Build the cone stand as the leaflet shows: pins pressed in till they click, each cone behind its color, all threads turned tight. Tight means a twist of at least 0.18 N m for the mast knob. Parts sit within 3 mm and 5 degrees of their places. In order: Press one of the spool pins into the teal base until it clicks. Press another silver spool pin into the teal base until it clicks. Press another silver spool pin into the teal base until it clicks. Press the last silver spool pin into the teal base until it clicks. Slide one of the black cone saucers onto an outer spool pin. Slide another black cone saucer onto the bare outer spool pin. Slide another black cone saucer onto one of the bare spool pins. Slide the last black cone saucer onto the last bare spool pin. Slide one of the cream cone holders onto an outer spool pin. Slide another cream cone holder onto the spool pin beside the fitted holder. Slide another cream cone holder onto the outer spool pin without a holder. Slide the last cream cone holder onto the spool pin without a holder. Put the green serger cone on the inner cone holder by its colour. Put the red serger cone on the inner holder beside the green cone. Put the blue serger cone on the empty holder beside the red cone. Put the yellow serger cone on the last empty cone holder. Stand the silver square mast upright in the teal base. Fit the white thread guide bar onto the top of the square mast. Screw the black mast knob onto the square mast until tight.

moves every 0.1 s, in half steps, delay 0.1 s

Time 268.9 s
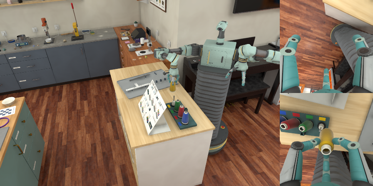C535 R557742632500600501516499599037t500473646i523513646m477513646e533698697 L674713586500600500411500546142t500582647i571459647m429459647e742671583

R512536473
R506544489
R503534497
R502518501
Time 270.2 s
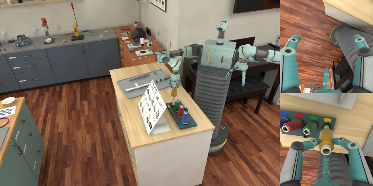C535 R558753625500600500516500599037t500473646i523513646m477513646e534704691 L674713586500600500411500546142t500582647i571459647m429459647e742671583

R502576504
R503584503
R503586503
R503580503
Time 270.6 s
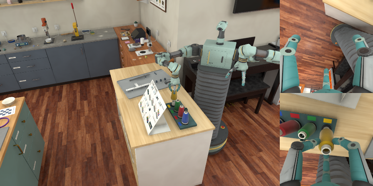C535 R558763626500600500516500599037t500473646i523513646m477513646e534710692 L674713586500600500411500546142t500582647i571459647m429459647e742671583

R503564503
R502548501t500508497i490494496m510494496
R502526501t500503499i497498499m503498499
Rt500499500i501500500m499500500
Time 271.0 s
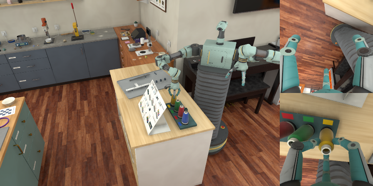C535 R558775626500600500516500599037t500473646i523513646m477513646e535716692 L674713586500600500411500546142t500582647i571459647m429459647e742671583

Rt500498500i502501500m498501500
Rt500497500i502502500m497502500
Rt500496500i503502500m497502500
Rt500493500i506504500m493504500
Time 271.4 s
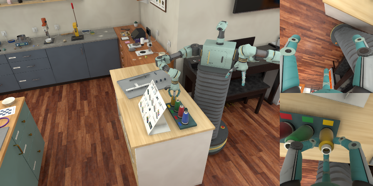C535 R558776626500600500516500599042t500471646i526514647m475514647e535717692 L674713586500600500411500546142t500582647i571459647m429459647e742671583

hold
Rt500496500
Ri502501500
hold
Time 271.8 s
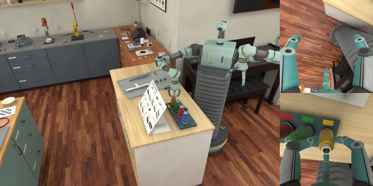C535 R559776626500600500516500599057t500463647i531518647m468518647e535717692 L674713586500600500411500546142t500582647i571459647m429459647e742671583

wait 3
R500476503
R502452504
R498426509500504500500
R496414517500508500500t500504500i496498500m504498500
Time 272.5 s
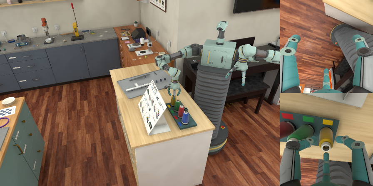C535 R558773626500600500516500599058t500463647i532518647m468518647e534716692 L674713586500600500411500546142t500582647i571459647m429459647e742671583

R487426538500518500500t500505500
R479446557500528500500t500505500i496498500m504498500
R469474578500538500500t500505500i496498500m504498500
R463492589500546500500t500502500i498499500m502499500
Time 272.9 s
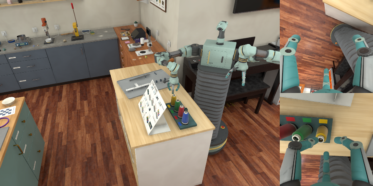C535 R556762632500600500526500596048t500468646i528516647m472516647e533710697 L674713586500600500411500546142t500582647i571459647m429459647e742671583

R460506596502550501500t500503499i495497499m505497499
R460510599502550501500t500502500i498499500m502499500
R460512599500550500500t500503499i496498499m504498499
R460512599500550500500t500500501i500500501m500500501
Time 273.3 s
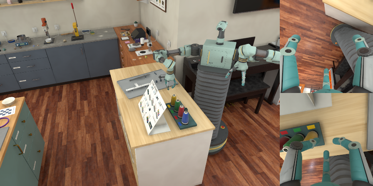C535 R549763647500600500551500586040t500472646i524514646m476514646e531710712 L674713586500600500411500546142t500582647i571459647m429459647e742671583

R460510599500550500500t500503500i496497499m504498499
R460510599500550500500t500499501i501500501m499500501
R460510599500550500500t500499500i501501500m499501500
R460512599500552500500
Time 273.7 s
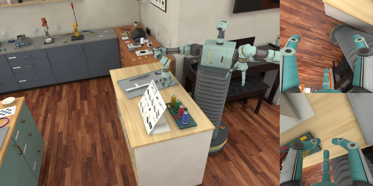C535 R543765662500600500573500569037t500473647i523513646m477513646e532709730 L674713586500600500411500546142t500582647i571459647m429459647e742671583

R461512600500550500500
R460512599502550501500
R461510600502550501500
R460510599500552500500
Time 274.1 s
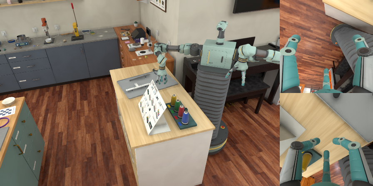C535 R536767678500600500589500546040t500472646i524514646m476514646e536705747 L674713586500600500411500546142t500582647i571459647m429459647e742671583

R460510599500552500500
R461512598500550500500e540474574
R463512599500550500500
R461512598500550500500
